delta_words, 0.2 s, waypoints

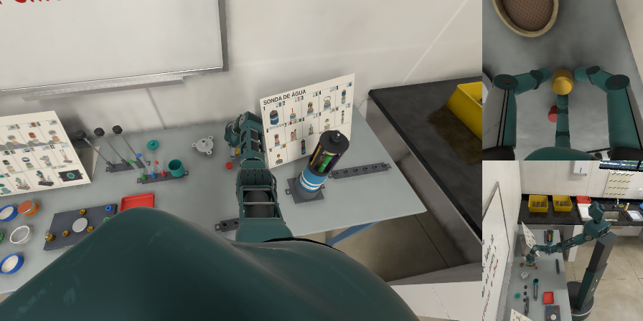R -19 752 534, 0 100 0, 71 0 -70, 40, tips 0 -28 153, 25 14 153, -24 14 153. Base. Head 43 57. Camera 1593, 0 84 54, 100 0 0

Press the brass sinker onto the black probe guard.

R near 1 cw 1 close 9t500506500i495497500m504497500 B500500500
